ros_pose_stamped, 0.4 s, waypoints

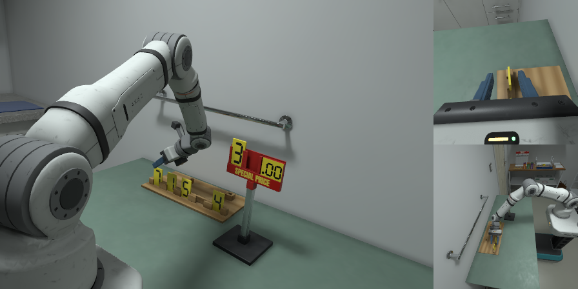R 672 344 112, 0 76 -65, 100 -1 -1, 46. Base. Camera -117 -381 540, 81 50 -30, 55 -83 10
pose: {position: {x: 0.6724, y: 0.3441, z: 0.1117}, orientation: {x: -0.645, y: -0.639, z: -0.296, w: 0.297}}
gripper: {position: 0.0459}
base: {forward: 0.0000, left: 0.0000, turn_left: 0.000}

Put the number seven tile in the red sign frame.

pose: {position: {x: 0.6798, y: 0.3621, z: 0.0832}, orientation: {x: -0.646, y: -0.637, z: -0.301, w: 0.294}}
gripper: {position: 0.0218}
base: {forward: -0.0001, left: 0.0000, turn_left: 0.000}
